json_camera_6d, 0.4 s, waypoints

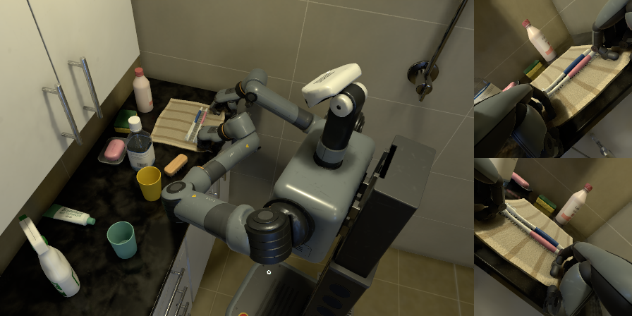R -60 -174 1523, -15 63 76, -96 -27 4, 7, tips 17 29 107, 25 60 109, 6 44 75, -13 40 66. L -104 -40 1405, -14 61 78, 92 38 -13, 7, tips 18 -29 107, 25 -60 109, 6 -44 75, -13 -40 67. Base. Camera 1893, 5 -65 -76
{"right": {"position": [-0.060, -0.174, 1.523], "rotation": [-0.229, 0.726, -0.648, -0.962, -0.269, 0.039], "gripper": 0.007, "thumb": [0.017, 0.029, 0.107], "index": [0.025, 0.060, 0.109], "middle": [0.006, 0.044, 0.075], "ring": [-0.013, 0.040, 0.066]}, "left": {"position": [-0.104, -0.040, 1.405], "rotation": [0.372, -0.698, 0.612, 0.917, 0.378, -0.127], "gripper": 0.007, "thumb": [0.018, -0.029, 0.107], "index": [0.025, -0.060, 0.109], "middle": [0.006, -0.044, 0.075], "ring": [-0.013, -0.040, 0.067]}, "base": [0.000, 0.000, 0.000]}

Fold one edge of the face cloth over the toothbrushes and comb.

{"right": {"position": [-0.066, -0.174, 1.526], "rotation": [-0.230, 0.725, -0.649, -0.962, -0.269, 0.040], "gripper": 0.000, "thumb": [0.017, 0.034, 0.107], "index": [0.025, 0.054, 0.109], "middle": [0.006, 0.044, 0.076], "ring": [-0.013, 0.041, 0.065]}, "left": {"position": [-0.111, -0.039, 1.406], "rotation": [0.372, -0.696, 0.614, 0.917, 0.377, -0.128], "gripper": 0.000, "thumb": [0.018, -0.034, 0.107], "index": [0.025, -0.052, 0.109], "middle": [0.006, -0.044, 0.074], "ring": [-0.013, -0.040, 0.066]}, "base": [0.000, 0.000, 0.000]}
